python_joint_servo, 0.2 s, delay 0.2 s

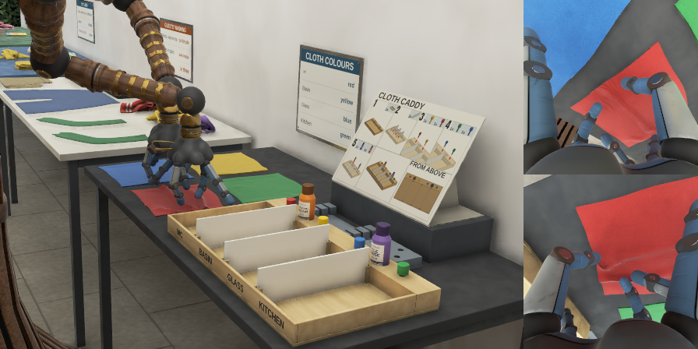R joints -83 60 116 111 -52 -80 -67, 500 -99 860, 0 0 -100, 88 47 -1, 58, tips 0 -39 179, 146 0 158, 0 38 179, -145 0 159. L joints 26 84 -133 109 67 -53 -87, 511 91 860, -1 1 -100, 100 -1 -1, 58, tips 0 39 179, 140 0 163, 0 -38 179, -146 0 157. Torso joints 502. Base. Camera -299 -1901 1521, 48 83 -29, 87 -49 3
right.servo_j([-1.441, 1.048, 2.028, 1.944, -0.911, -1.396, -1.177])
right.gripper.move(0.058)
right.move_thumb(0.000, -0.039, 0.179)
right.move_index(0.146, 0.000, 0.158)
right.move_middle(0.000, 0.038, 0.179)
right.move_ring(-0.145, 0.000, 0.159)
left.servo_j([0.459, 1.469, -2.315, 1.910, 1.164, -0.932, -1.525])
left.gripper.move(0.058)
left.move_thumb(0.000, 0.039, 0.179)
left.move_index(0.140, 0.000, 0.163)
left.move_middle(0.000, -0.038, 0.179)
left.move_ring(-0.146, 0.000, 0.157)
torso.move(0.502)
base.move(0.000, 0.000, 0.000)

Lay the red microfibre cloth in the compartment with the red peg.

right.servo_j([-1.439, 1.038, 2.041, 1.922, -0.896, -1.379, -1.172])
right.move_index(0.147, 0.000, 0.157)
right.move_middle(0.000, 0.039, 0.179)
right.move_ring(-0.146, 0.000, 0.158)
left.servo_j([0.491, 1.410, -2.290, 1.888, 1.128, -0.973, -1.554])
left.move_index(0.145, 0.000, 0.157)
left.move_middle(0.000, -0.039, 0.178)
torso.move(0.501)
